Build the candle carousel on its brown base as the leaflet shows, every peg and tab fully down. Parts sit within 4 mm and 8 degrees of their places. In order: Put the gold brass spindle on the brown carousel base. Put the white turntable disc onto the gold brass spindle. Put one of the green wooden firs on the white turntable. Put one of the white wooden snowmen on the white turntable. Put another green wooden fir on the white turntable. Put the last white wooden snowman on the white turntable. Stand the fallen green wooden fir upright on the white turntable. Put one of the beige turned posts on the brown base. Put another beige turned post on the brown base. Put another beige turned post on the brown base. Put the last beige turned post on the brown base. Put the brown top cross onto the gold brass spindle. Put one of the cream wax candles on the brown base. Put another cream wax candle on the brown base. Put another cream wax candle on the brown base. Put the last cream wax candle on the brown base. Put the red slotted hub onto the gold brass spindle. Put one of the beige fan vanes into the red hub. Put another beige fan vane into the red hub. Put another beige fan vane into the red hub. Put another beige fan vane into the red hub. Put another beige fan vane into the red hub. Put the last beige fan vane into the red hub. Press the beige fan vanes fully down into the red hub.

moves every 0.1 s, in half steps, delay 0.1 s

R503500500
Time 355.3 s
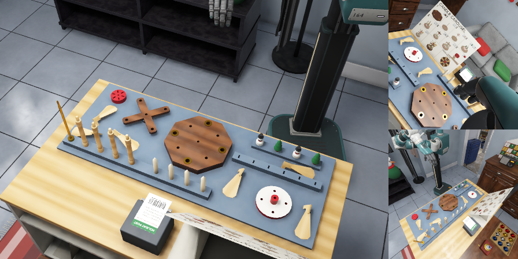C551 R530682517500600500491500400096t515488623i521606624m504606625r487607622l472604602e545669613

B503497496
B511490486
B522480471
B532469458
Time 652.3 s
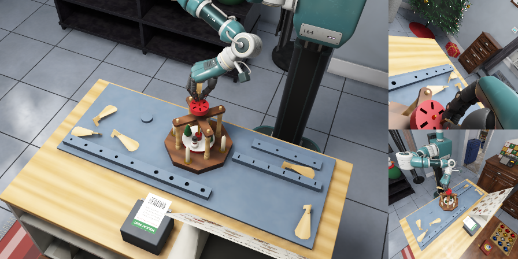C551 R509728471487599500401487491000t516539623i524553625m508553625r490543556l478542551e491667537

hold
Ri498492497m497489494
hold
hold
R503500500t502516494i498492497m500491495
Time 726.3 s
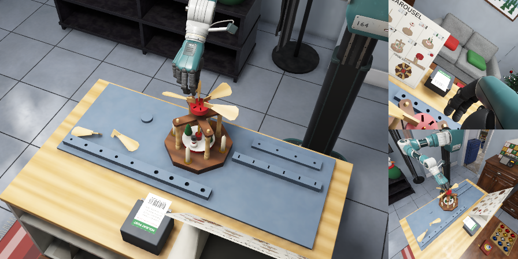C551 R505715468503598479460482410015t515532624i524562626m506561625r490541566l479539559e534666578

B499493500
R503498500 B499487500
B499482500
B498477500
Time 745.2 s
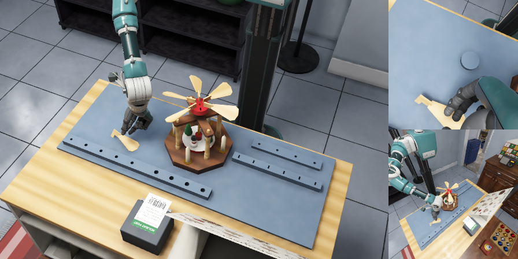C551 R449768470455582464542555572014t515532624i523561625m506562625r490540566l478539560e454669532

hold
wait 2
R501500502
hold
hold
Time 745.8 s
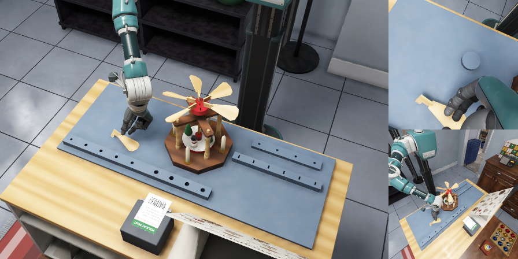C551 R449768470455582464542555572014t515532624i523561625m506562625r490540566l478539560e454669532

hold
R490506519t500499500i500501500m500501500
R476516537
R468522549500502500500
R469524546
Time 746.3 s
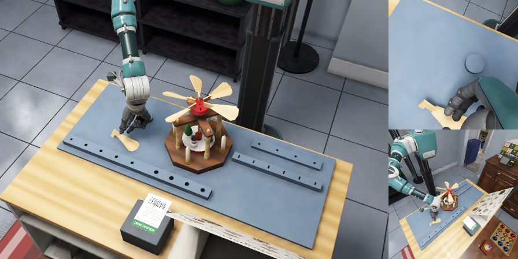C551 R447770473455582464542555572015t515532624i523562625m506562625r490540566l478539560e452669534

R475524530
R482524510
R486522496
R491520492
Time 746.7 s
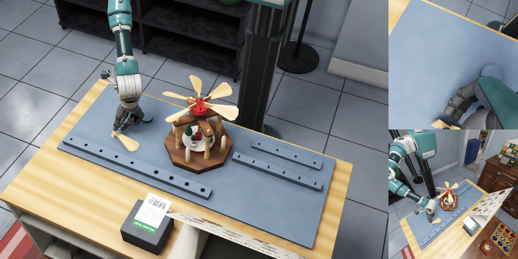C551 R441775479454582464543555571016t515531624i523562625m506562625r490540566l478539560e450672539

R496512495
R500502500500500500500
R501498502
hold
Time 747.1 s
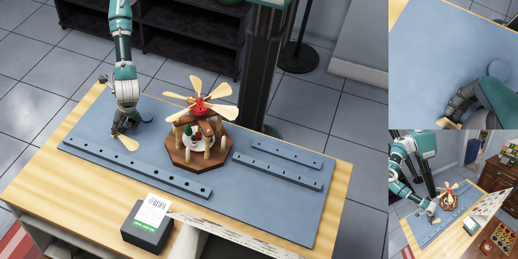C551 R439778478454582464543555572016t515531624i523562625m506562625r490540566l478539560e451674537

Rt500502500i500497500m500498500
Rt500504500i500495500m500496500
Rt500504500i500495500
Rt500504500i500495500m500496500
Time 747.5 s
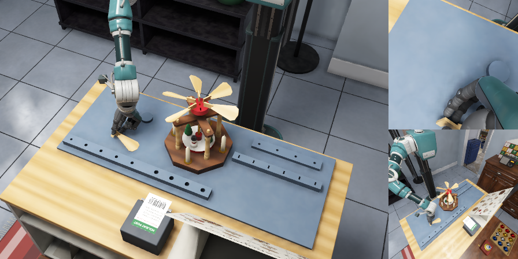C551 R439778478454582465543555572011t515534624i523559626m506560625r490540566l478539560e451674537

Rt500504500i500495500m500496500
Ri500494500m500496500
Rt500504500m500496500
Rt500499500i500499499m500495500
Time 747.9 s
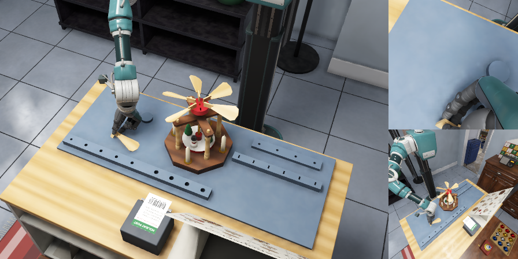C551 R439778478454582465543555572003t515537624i524554626m506555625r490540566l478539560e451674537

Rt500501500i500498499m500498500
Rt500507498i499495499m500499499
Rt501513496i499493498m500498498r500500497l501500497
Rt502516494i498491497m500495497
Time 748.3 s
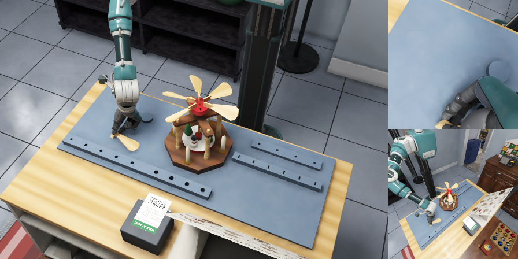C551 R439778478454582465543555572001t515537625i524552626m506554625r490540566l478539560e451674537

R504496502r500500497
R504478502502502499500t502515495i497491497m499494497r500500497l501501497
R507456499503502497500e495472504
R519434494503508492500r500500497
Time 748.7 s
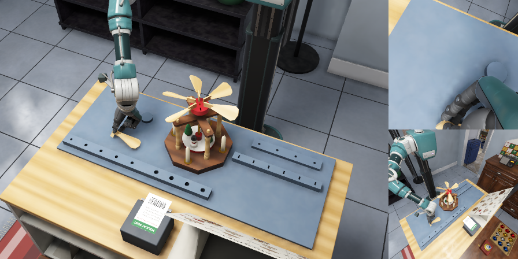C551 R439775478455582466544554572000t515538624i524552626m506554625r490540562l479540556e451674538

R533422492508514485500r500501497l500500498
R543412489511520479500
R546406486513522478500r500501497l500500498
R548402485513524475500e505466485
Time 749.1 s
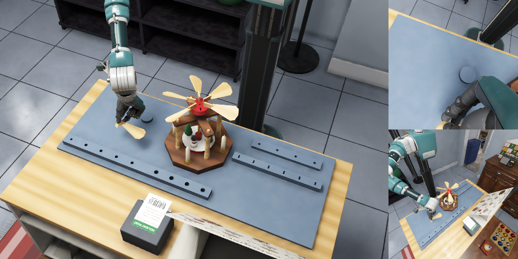C551 R446759476462589475557544569000t514538624i524551626m506554625r490541559l479540553e450666538

R548402485513524475500
R549402483513524475500t503515495r500501499l500501499
R549404486513524475500
R549404486513524475500e511476482
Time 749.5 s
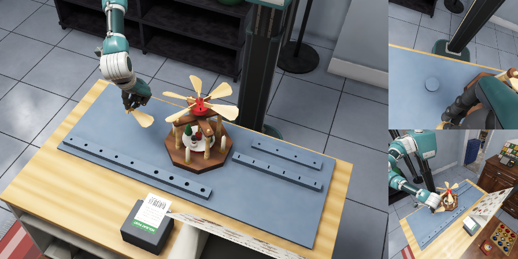C551 R456738473475596489574526562000t514538624i524551626m506554625r490542557l479541552e451660536

R548404485513522475500r499501499l500501499e514474477
R549404483513522475500e516474476
R553408485513524475500
R565420483513528473500
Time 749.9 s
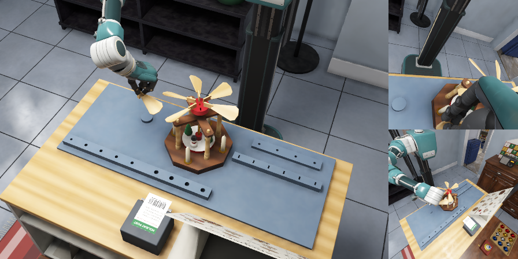C551 R466718470492600501586506550000t514538624i524551626m506554625r490543556l478542551e453654533

R577438478511530470500
R588470476506530468500e505516488
R597498474504528468500e503522492
R600522474502528469500e499548496
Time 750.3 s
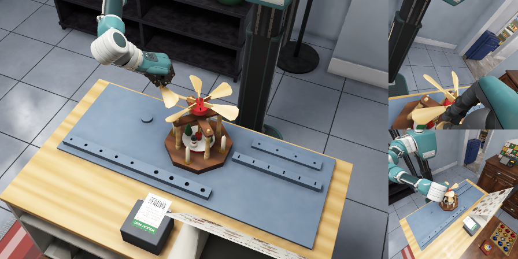C551 R483707466515599508594483531000t514538624i524551626m506554625r490543556l478542551e455653530

R600534474501528470500
R594540476500526473500e500590503
R584540480499522477500e502588506
R555546489498514486500
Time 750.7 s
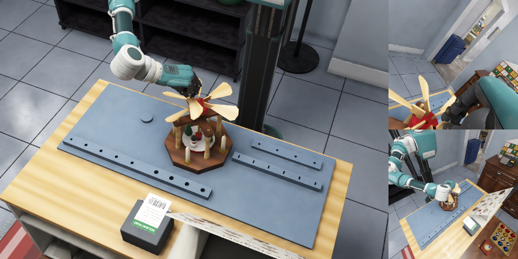C551 R503713460536593505592464513000t514538624i524551626m506554625r490543556l478542551e455665530

R526546496498508494500
R508532501
R504514502499500498500
Rt504515494
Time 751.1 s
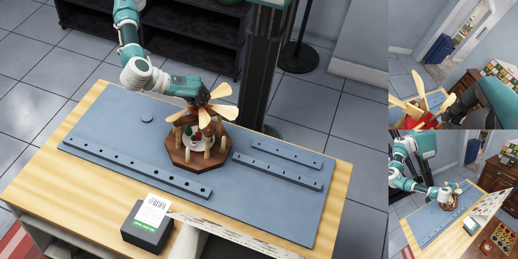C551 R508720459540592502591460508000t514538624i524551626m506554625r490543556l478542551e455675530

hold
hold
hold
R500500503503504497500t504520492i497489495m500492496
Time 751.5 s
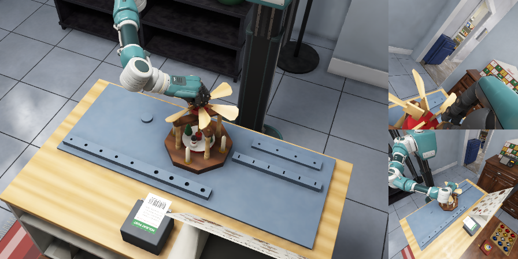C551 R508721459541591502591459508000t515538624i524551626m506554625r490543556l478542551e455675530

R497502503509508492500t505522492i497488495m500491496e503522500
R495506504515508490500t505522491
R498508504513508491500m499491495e507532499
R501506502508506493500e506526500
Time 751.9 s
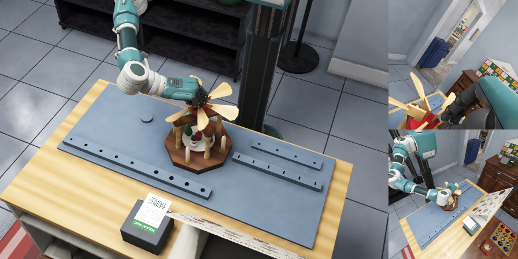C551 R507721459546589507589454501000t515539624i525551626m507554625r490543556l478542551e456678531

R504504502
R507502499502500499500
Re506510495
R506502500
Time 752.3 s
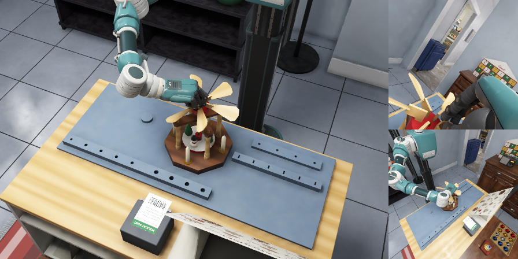C551 R507722459548587508588452498000t515539624i525551626m507553625r490543556l478542551e456681531

R507504502
R501498502
R501498502
hold
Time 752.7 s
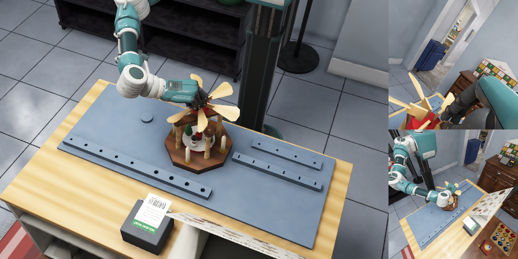C551 R507722459548587508588452498000t515539624i525551626m507553625r490543556l478542551e457682531

hold
hold
hold
hold
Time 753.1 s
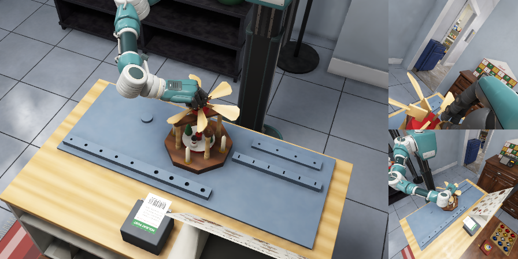C551 R507722459548587508588452498000t515539624i525551626m507553625r490543556l478542551e457682531

R498498504
R495498504
R494500502498500501500
R497502503498502504500
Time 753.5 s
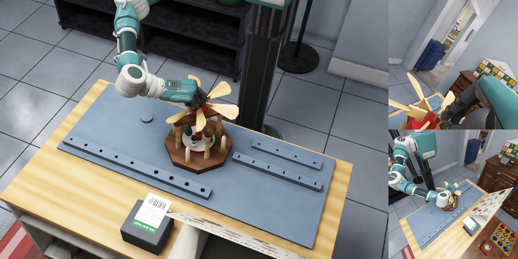C551 R506722459548587508588452498000t515539624i525551626m507553625r490543556l478542551e456682531

R501500502498504513500
R507500502497504521500
R511498504497504524500
R513500502497504524500
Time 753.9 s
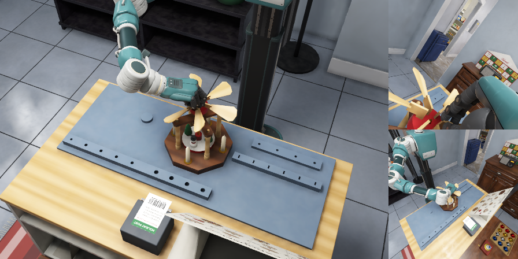C551 R506723459539592506592461497000t515539624i525551626m507553625r490543556l478542551e455680532

R511500504496504522500
R511500504494502521500
R511500504494502521500
R513500502496502520500
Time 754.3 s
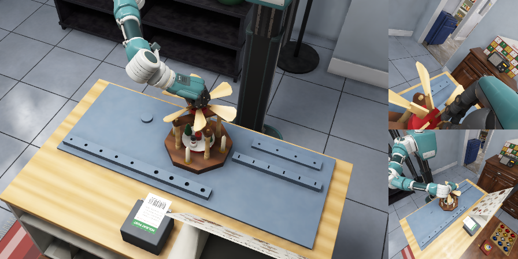C551 R508723460524597502597476496000t515539624i525551626m507553625r490543556l478542551e454676534

R511502501499502511500
R511504501
hold
hold
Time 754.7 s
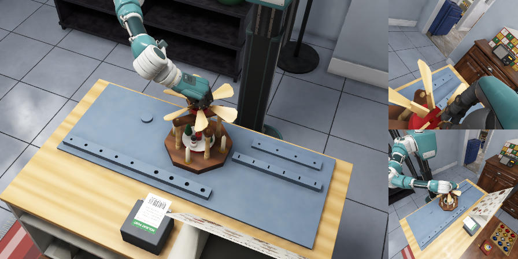C551 R509724460518598501598483495000t515539624i525551626m507553625r490543556l478542551e453674533

Rt505521491i496487494
hold
hold
hold
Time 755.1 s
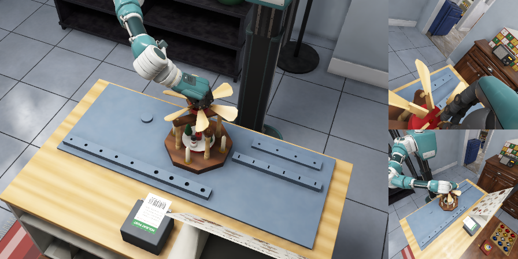C551 R509724460518598501598482495000t516538624i526551626m507553625r490543556l478542551e453674533

hold
Rt503516495i496491497m499494497
R504500502501500502500t501505499i499498499m500498499
Rt500499500i500501500m500501500e500490497
Rt500499500i500502500m500502500
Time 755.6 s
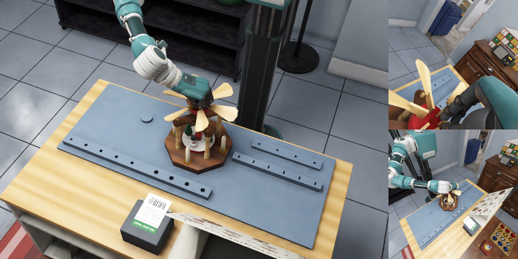C551 R509724460518598502598483495000t516538625i526551626m507553625r490543556l478542551e453674533

R501498502t501499499i501503500m500502500
Rt501499499i502507501m500503500
Rt501497499i502511500m500505500r500499502l500499501
Rt500496499i500513499m500505500r500499504l500498504
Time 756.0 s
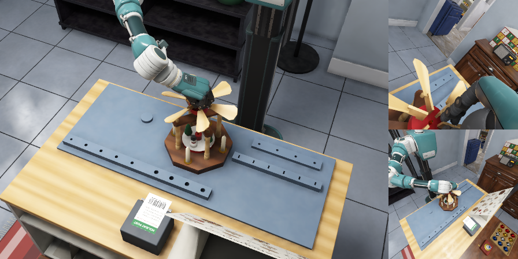C551 R509724460517598502598483495004t515535624i525551626m507556625r490543556l478542551e453673533

Rt499498500i498512497l501497504
Rt499500501i498511498r500499506l501499505
R503496500i499502500
R503480500498500501500i499496501r500500503l500500502
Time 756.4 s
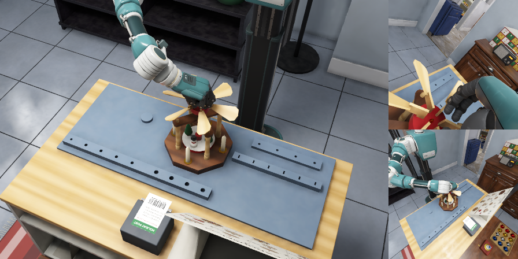C551 R509724460517598502598483495016t515532624i524565624m507561625r490541560l478539555e453673533

R503468500495498507500t500501500r500500502l500500502
R500474503489496518500i500496501r500500502
R498486504483492526500l501500502
R498494504480490531500
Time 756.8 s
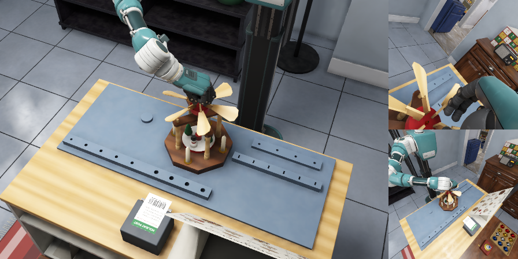C551 R509719460512599498599488497013t515533625i524561625m507561625r490541564l478539558e453670533

R498496501480490531500r500499501
R498498501481492530500
R498498501481492527500
R500498503
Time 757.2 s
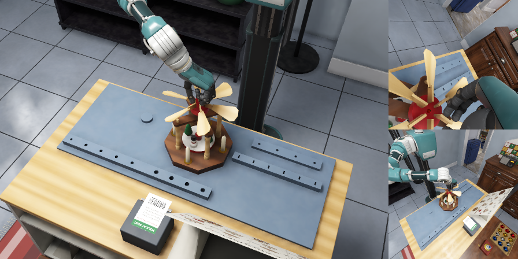C551 R507719460491598484599510504012t515533625i524560626m507561625r490540566l479539559e452665534

R503498503497498505500
hold
hold
hold
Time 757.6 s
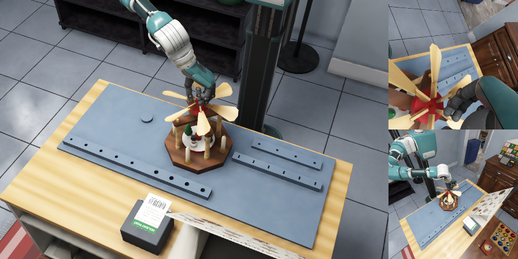C551 R506718460484596479598517505012t515533625i524560626m507561625r490540566l479539559e452663535

hold
R504500502
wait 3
R506502500498498501500
R508506501498494501500
R508508501498492501500
R506510500
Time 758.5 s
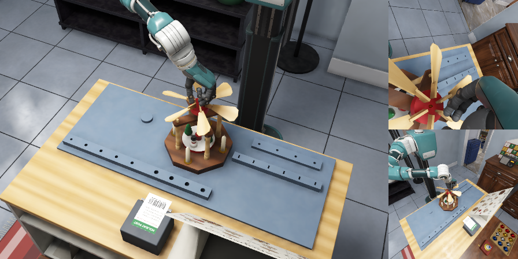C551 R507719460484596478598518507012t515533625i524560626m507561625r490540566l479539559e452664534

R503510500e500500500
R501512502
R504510502
R504512502
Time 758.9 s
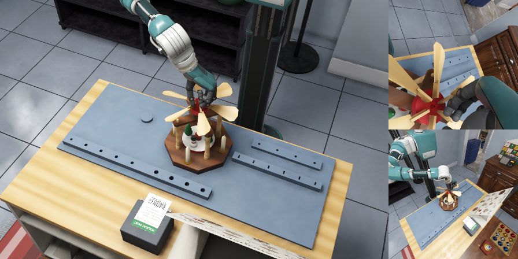C551 R507721459484596477598518509012t515533625i524560626m507561625r490540566l479539559e452664534

R503508500
R501498502
Ri500504501
hold
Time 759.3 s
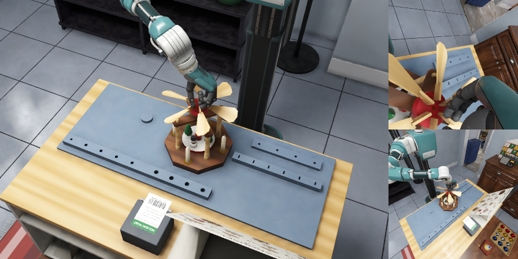C551 R508722460485596477598518509011t515533625i524558625m507561625r490540566l479539559e452664534

hold
Ri500502501
hold
R503498500
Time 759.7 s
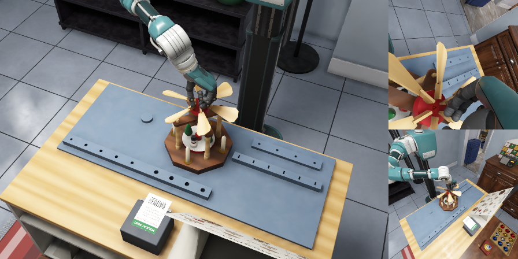C551 R508722460484596477598518509012t515533625i523560626m507561625r490540566l479539559e452664534

R502488506i501502500
R502480511
R501482523i500500499
R499492533i500499500
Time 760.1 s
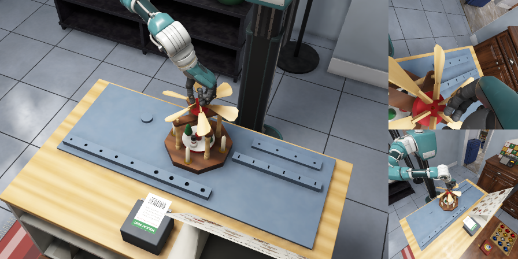C551 R507720461484596477598518509013t515533625i524562626m507561625r490540566l479539559e452663535

R498496537
R498498531i500499500
R500498518
hold
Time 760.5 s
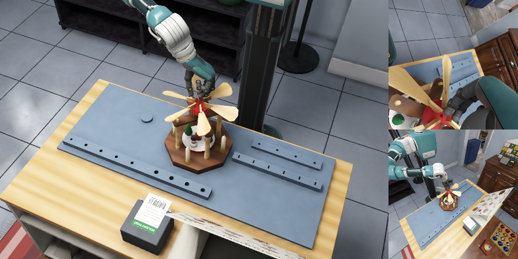C551 R506719468484596477598518509012t515533625i524561625m507561625r490540566l479539559e449663540

hold
hold
hold
R504500502
R504502505
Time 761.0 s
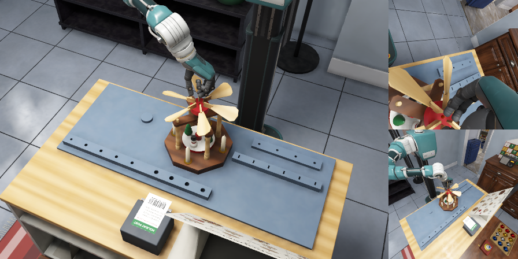C551 R506719468484596477598518509012t515533625i524560625m507561625r490540566l479539559e449663541

R505506506
R504510505
R503512503
R503510503
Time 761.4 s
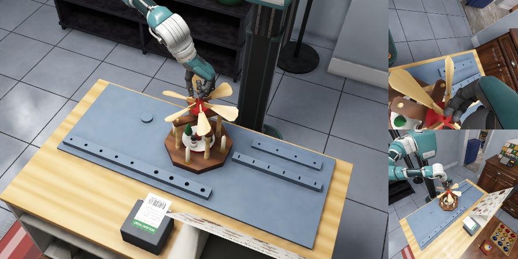C551 R507720469484596477598518509012t515533625i524560625m507561625r490540566l479539559e448664541

R504510502
R504510502
R503510500
R503506500
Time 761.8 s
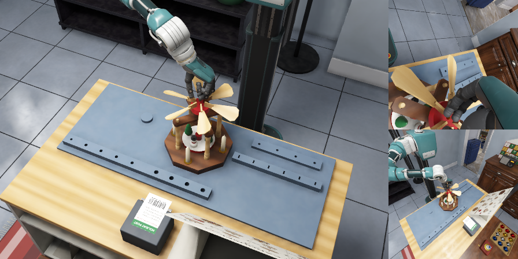C551 R507722469484596477598518509011t515533625i523559625m507561625r490540566l479539559e448665541

R503498500
R503498500500500500500i501504502
hold
hold
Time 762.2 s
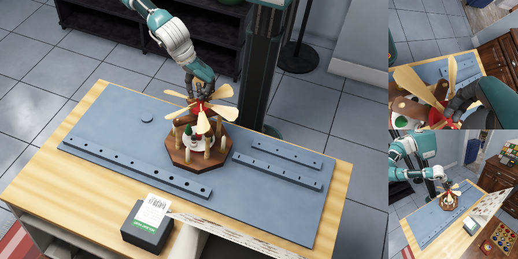C551 R507722468485596478598518509012t515533625i524559625m507561625r490540566l479539559e448665541

Ri500503501
hold
R503498500500500500500t500499500i500505500
R509486495500504497500
R518472484500512497500i501505500
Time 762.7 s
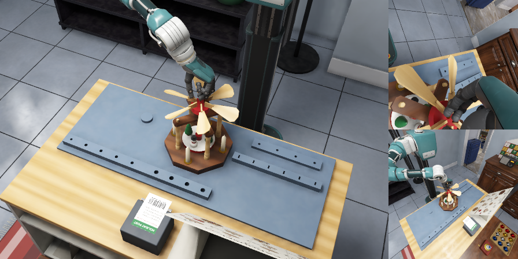C551 R507722468485596478598517509013t515533625i523561626m507561625r490540566l479539559e448665541

R536470463499524493500i500501500
R552482444501538489500i500498500
R559504437501546486500e524502455
R558520436498548486500i500498500e527510455
